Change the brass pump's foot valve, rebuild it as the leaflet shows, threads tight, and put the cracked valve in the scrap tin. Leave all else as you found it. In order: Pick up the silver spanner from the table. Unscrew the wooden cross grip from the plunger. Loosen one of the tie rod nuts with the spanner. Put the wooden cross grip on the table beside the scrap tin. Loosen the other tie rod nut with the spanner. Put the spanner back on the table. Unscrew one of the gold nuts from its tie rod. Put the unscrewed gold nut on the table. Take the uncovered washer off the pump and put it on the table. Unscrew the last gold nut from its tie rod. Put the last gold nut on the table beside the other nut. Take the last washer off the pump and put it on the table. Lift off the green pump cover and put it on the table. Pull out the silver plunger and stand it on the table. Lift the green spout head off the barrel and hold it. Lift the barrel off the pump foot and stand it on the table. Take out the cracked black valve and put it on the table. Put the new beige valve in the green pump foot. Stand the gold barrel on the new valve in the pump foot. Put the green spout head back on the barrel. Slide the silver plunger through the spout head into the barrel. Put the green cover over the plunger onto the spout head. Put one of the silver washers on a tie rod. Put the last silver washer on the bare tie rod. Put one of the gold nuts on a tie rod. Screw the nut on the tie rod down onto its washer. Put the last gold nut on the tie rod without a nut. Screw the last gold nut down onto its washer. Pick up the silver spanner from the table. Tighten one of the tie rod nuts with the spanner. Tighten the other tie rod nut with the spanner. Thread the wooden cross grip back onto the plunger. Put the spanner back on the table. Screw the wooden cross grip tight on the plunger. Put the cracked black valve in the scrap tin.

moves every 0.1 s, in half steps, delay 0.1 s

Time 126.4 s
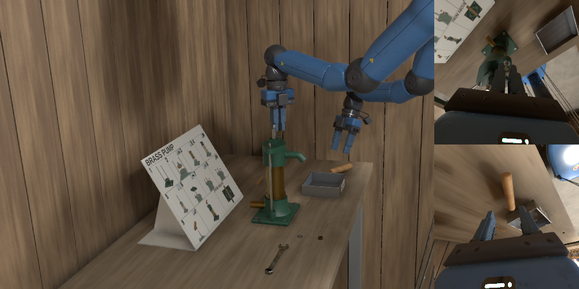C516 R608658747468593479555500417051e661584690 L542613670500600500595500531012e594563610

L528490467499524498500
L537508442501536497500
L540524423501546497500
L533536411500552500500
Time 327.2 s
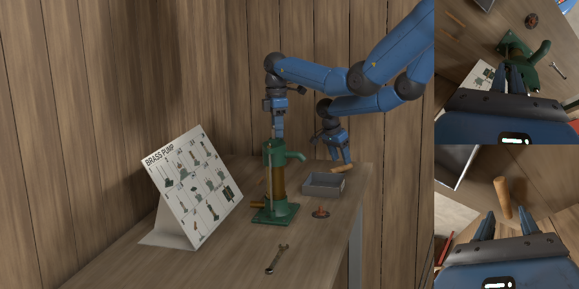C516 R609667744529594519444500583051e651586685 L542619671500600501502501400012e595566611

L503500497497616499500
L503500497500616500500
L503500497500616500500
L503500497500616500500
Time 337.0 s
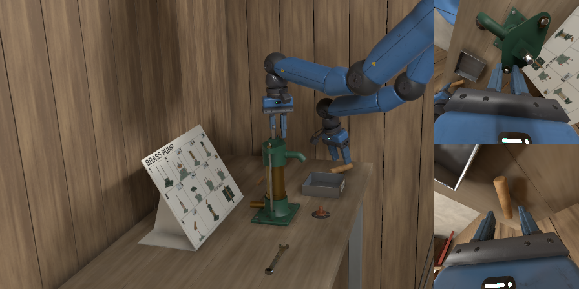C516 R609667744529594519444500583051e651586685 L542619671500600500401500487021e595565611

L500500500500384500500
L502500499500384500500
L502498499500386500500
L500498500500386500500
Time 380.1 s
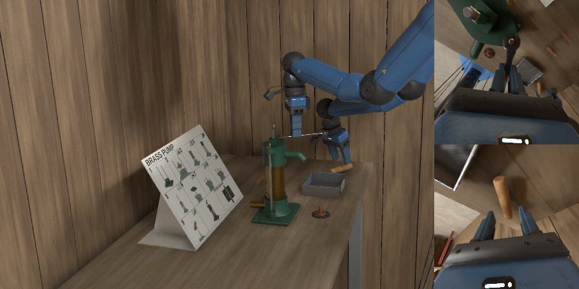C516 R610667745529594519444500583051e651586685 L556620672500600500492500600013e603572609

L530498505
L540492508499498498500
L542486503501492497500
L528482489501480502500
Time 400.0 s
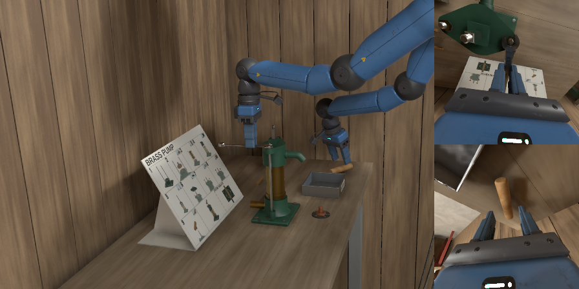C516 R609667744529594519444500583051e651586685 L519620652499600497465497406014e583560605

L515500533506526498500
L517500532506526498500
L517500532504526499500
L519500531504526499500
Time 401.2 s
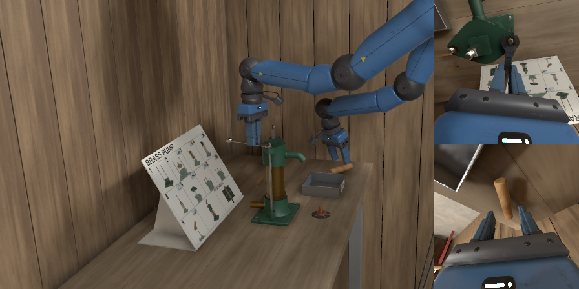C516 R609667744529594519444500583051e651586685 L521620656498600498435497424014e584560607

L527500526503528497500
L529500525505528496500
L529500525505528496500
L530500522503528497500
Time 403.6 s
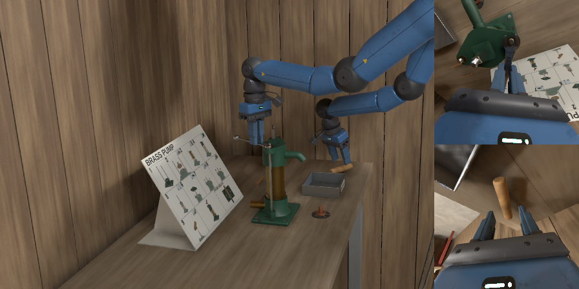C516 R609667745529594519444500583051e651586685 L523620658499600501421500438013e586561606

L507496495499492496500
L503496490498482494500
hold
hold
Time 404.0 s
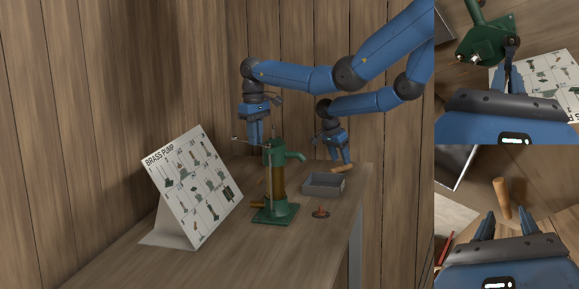C516 R609668745529594519444501583051e651586685 L523620658500600501426501433013e585561606

L509496494499498498500
hold
hold
R503508497
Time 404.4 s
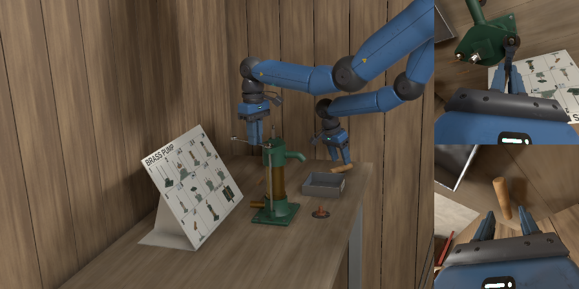C516 R609668745529594519444501583051e651586685 L522620658500600501426501432013e585561606

R502520495
R502532495
R503540497501500502500
R504532499 L509498494
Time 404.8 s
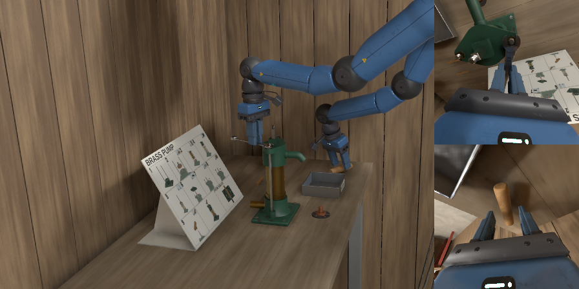C516 R609674744529594519444501583051e649585686 L522620658500600501426501432013e585561606

R504520499
R502508499
hold
hold
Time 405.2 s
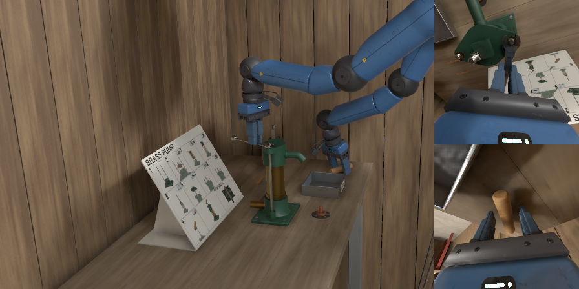C516 R609678744528594519444500583051e647584688 L522620658500600501426501432013e585561606

R503498497500500500460
R503498497500500500460
R502498499500500500460
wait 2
R504498499501500502461
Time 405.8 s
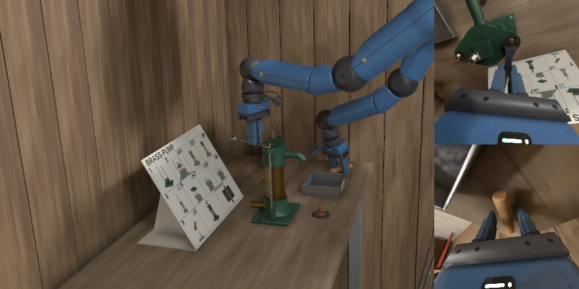C516 R609678744529594519444500583038e647584688 L522620658500600501426501432013e585561606

hold
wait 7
R501496497
hold
hold
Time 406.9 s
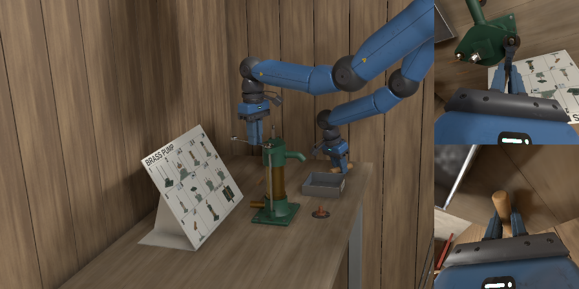C516 R609678744528594519444500583022e647584688 L522620658500600501426501432013e585561606

hold
R503484497 L498498501
R503470497 L488498507
R498462494500498500500 L477492513
R491458488497492499500 L472490516
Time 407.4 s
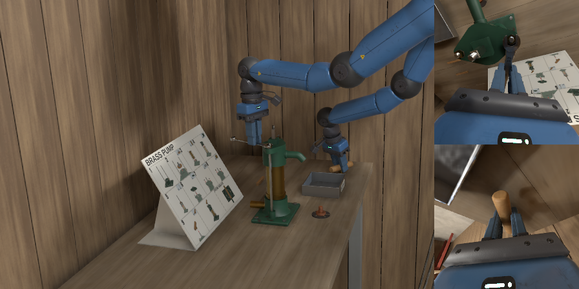C516 R609675744528594519444499583022e649585686 L521620658502600500427501432013e582557608

R474450474494478500500 L472488505498498501500
R461444455488466503500 L478486487498496501500
R450438440486456503500 L483494457497490499500
R445434432486448503500 L489508429497482499500
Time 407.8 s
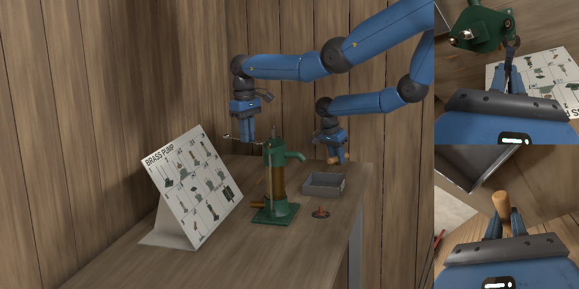C516 R604664738524595519432503574022e653588681 L516617659501600499428500431013e578549610

R441434427487444505500 L499528416497466499500
R439436427487444505500 L508546413498452501500
R440438429489444504500 L516560416499440503500
R438438430490444506500 L522566420499432503500
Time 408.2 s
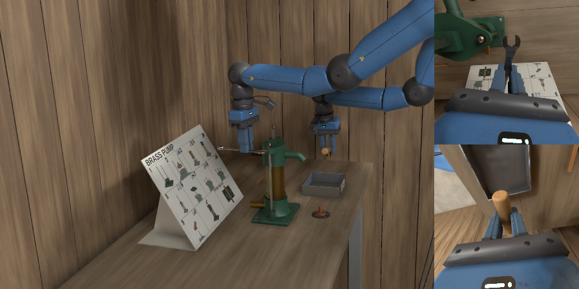C516 R591650723513598517409505540022e654590675 L515623642502600498447500415013e580561600

R438438430491444506500 L525568421501428502500
R440438429494444507500 L525566421501428502500
R440438429494444507500 L525568421501428502500
R439436428497442508500 L525568421501428502500
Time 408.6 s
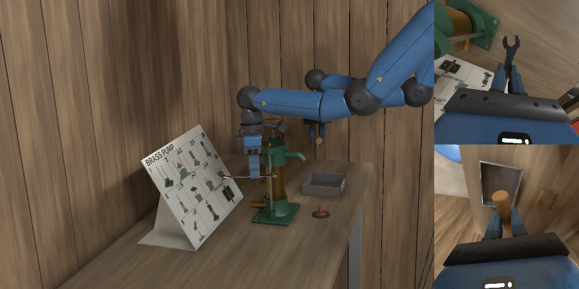C516 R578636707502599515400502498022e652589672 L520638625502600499498499400013e590575588

R437436428499442509500 L525568423501426502500
R440436429501444508500 L525568423501426502500
R440436431503444507500 L525568423501428502500
R440436429503444507500 L525568423501430502500
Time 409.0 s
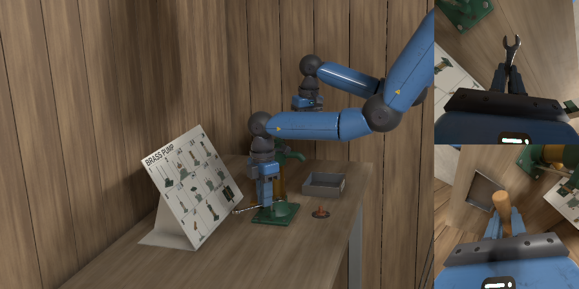C516 R565622691490599512410497456022e645587669 L525653608501600501551500414013e598583578

R440436429506444509500 L523566428501434502500
R440436429506444510500 L521562438500442500500
R440436429508446510500 L514554454500458500500
R440440431510448509500 L510546470500472500500
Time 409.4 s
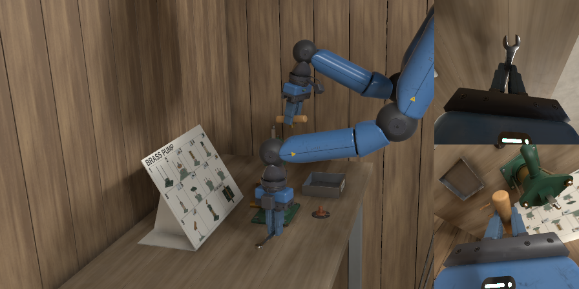C516 R551608676479597510438494422022e636583665 L530668592500600502586501449013e604587571

R448450439510452509500 L505542485498486501500
R455462447510458509500 L500538496
R468482463507470506500 L500528500
R480500476504482505500 L503520501
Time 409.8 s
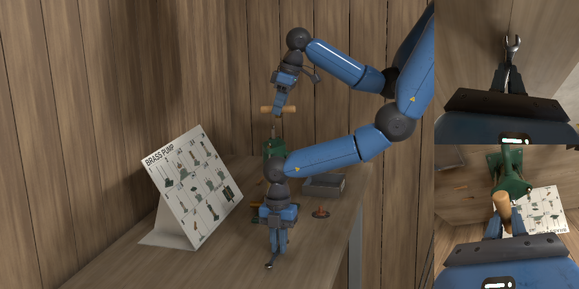C516 R539597662469595508470498405022e628578660 L531678588500600501592501461013e602586570

R491514488501492504500 L501510502
R499520498
R503514501500500500500
hold
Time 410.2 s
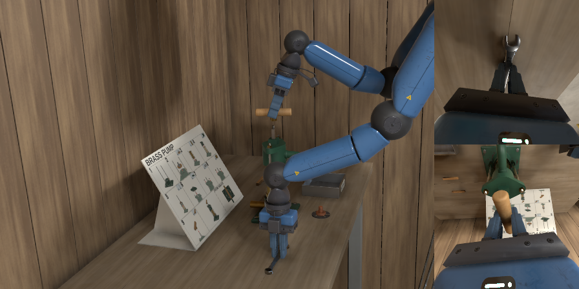C516 R536599659467594507478500402022e628578659 L532681588499600500592501461013e601585571

hold
L502500499502500499500
hold
R500498500
hold
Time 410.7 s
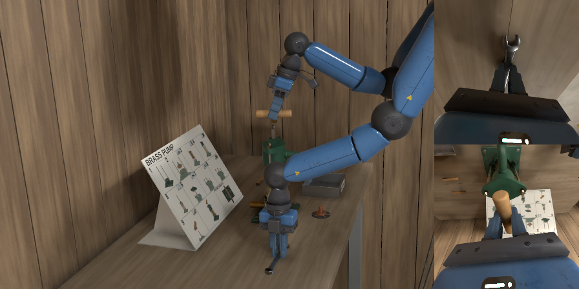C516 R537600659467594507478500402022e628579659 L532681588499600501592501461013e601585571

L500500500
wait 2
R500502500
R498506501
R498508501
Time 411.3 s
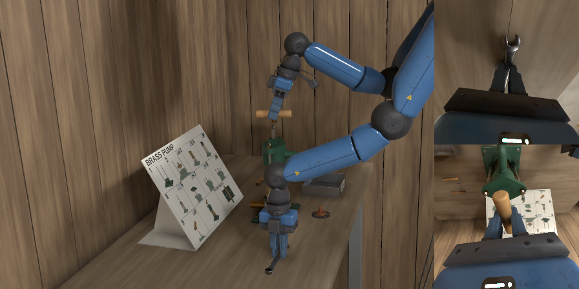C516 R536601659467594507478500402022e628579659 L532681588500600501592501461013e601585571

R498510501
R500510500501500502500
R500510500
R500510500
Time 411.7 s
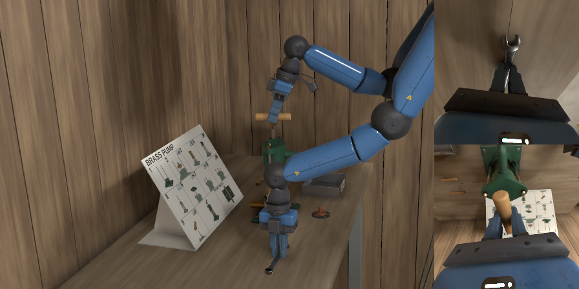C516 R536603659466594508478500402022e629579659 L532681588500600501592501461013e601585571

R500510500
hold
hold
R500502500500510500500
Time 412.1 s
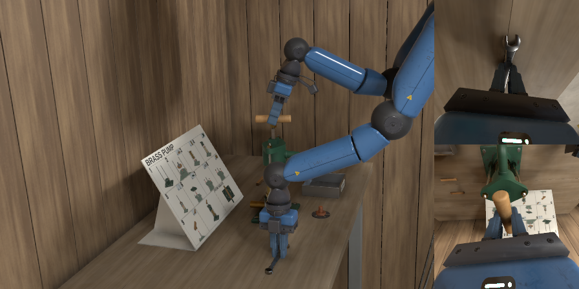C516 R536604659466594508478500402022e629579659 L532681588499600501592501461013e601585571

R500504500500524500500
R501504502500546500500
R501504502500564500500
R501504502500568500500
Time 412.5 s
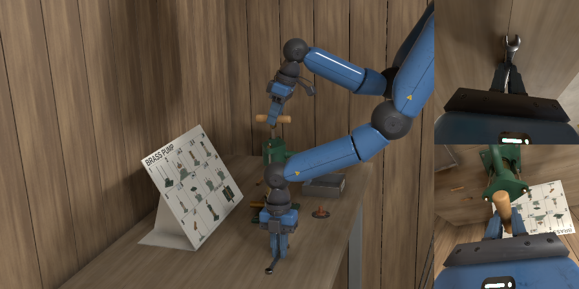C516 R536604660469594516454500411022e628579657 L532681588500600501592501461013e601585571

R501504502500564500500
R501504502500548500500
R501504502500528500529
R501504502500514500500
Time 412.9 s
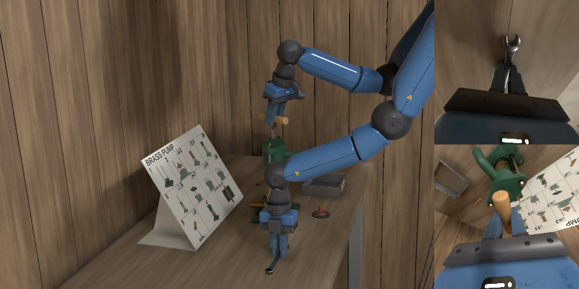C516 R536604660478594527423500436022e624575654 L532681588500600501592501461013e601585571

hold
hold
hold
hold
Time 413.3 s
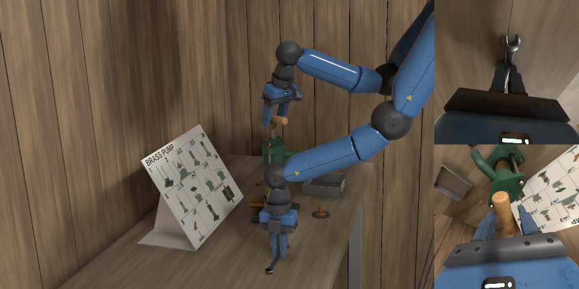C516 R536605660479594528420500439051e624575654 L532681588500600501592501461013e601585571

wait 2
R500490500
R500478500
R500464500
R502458499
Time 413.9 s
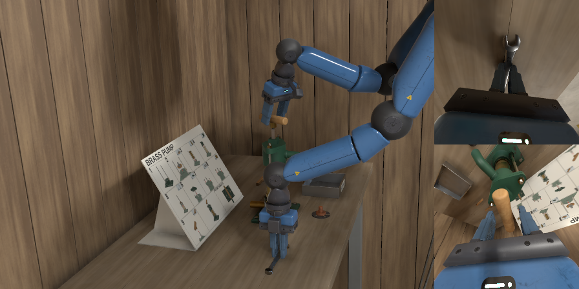C516 R536602660479594528421500439051e623574654 L532681588500600501592501461013e601585571

R500464500
R500476500500500500460
R500488500500500500460
R500496500500500500460
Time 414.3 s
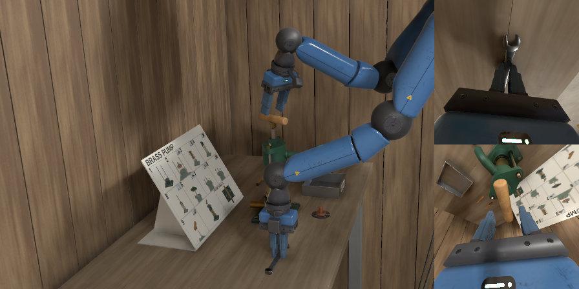C516 R536595660479594528421500439051e621573654 L532681588500600501592501461013e601585571

hold
R500500500500500500460
R500500500500500500473
hold
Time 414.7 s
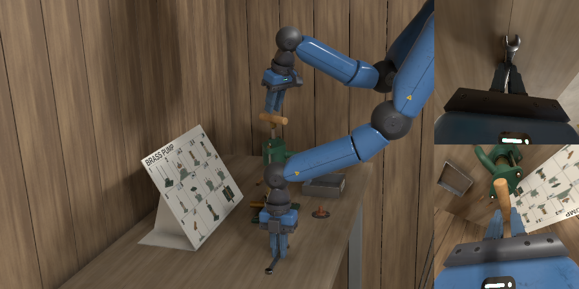C516 R536595660479594528421500439012e621573654 L532681588500600501592501461013e601585571

hold
R502500499500498500500
R506500504498490501500
R512502508496480501500
